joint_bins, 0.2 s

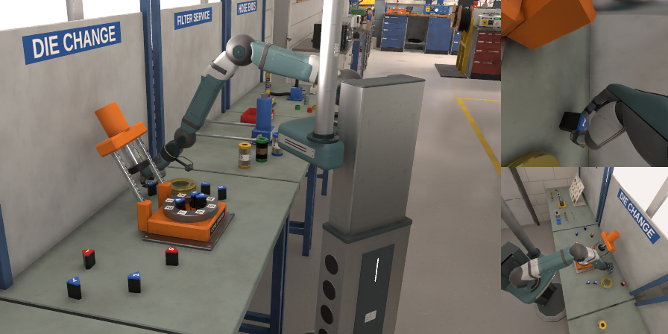R joints -48 67 86 -17 -49, 512 474 43, 51 -11 -85, 9 99 -8, 16, tips 15 24 124, 15 67 125, 7 43 69. Torso joints 818. Base. Camera -1109 1047 754, 80 -49 -35, -51 -86 3

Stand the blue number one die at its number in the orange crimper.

131 129 113 158 171 3 129 129 128 128 128 128 128 128 127 128 128 128 128
